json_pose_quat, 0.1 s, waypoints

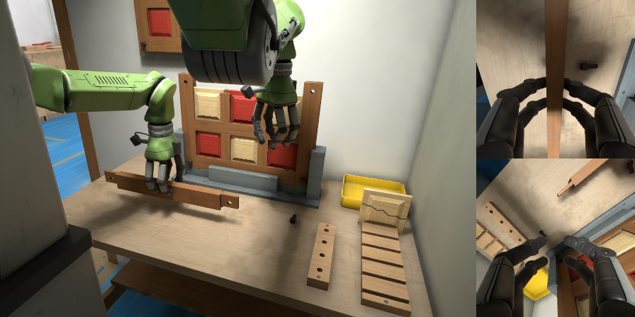R 440 -181 218, 0 1 -100, 59 81 1, 24, tips 19 -20 146, 18 20 147, -18 21 146, -18 -21 146. L 373 84 72, 0 0 -100, 100 -1 0, 15, tips 18 14 145, 18 -17 145, -18 -17 146, -18 15 145. Base. Camera -221 -331 470, 86 31 -41, 34 -94 1
{"right": {"position": [0.440, -0.181, 0.218], "rotation": [0.001, 0.312, 0.950, 0.003], "gripper": 0.024, "thumb": [0.019, -0.020, 0.146], "index": [0.018, 0.020, 0.147], "middle": [-0.018, 0.021, 0.146], "ring": [-0.018, -0.021, 0.146]}, "left": {"position": [0.373, 0.084, 0.072], "rotation": [0.001, 0.711, 0.703, 0.002], "gripper": 0.015, "thumb": [0.018, 0.014, 0.145], "index": [0.018, -0.017, 0.145], "middle": [-0.018, -0.017, 0.146], "ring": [-0.018, 0.015, 0.145]}, "base": [0.000, 0.000, 0.000]}

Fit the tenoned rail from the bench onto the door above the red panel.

{"right": {"position": [0.425, -0.213, 0.176], "rotation": [0.000, 0.162, 0.987, 0.003], "middle": [-0.018, 0.020, 0.146], "ring": [-0.018, -0.020, 0.146]}, "left": {"position": [0.387, 0.079, 0.146], "rotation": [-0.003, 0.711, 0.703, 0.000], "gripper": 0.000, "thumb": [0.018, -0.012, 0.130], "index": [0.018, 0.022, 0.122], "middle": [-0.018, 0.023, 0.121], "ring": [-0.018, -0.023, 0.123]}}
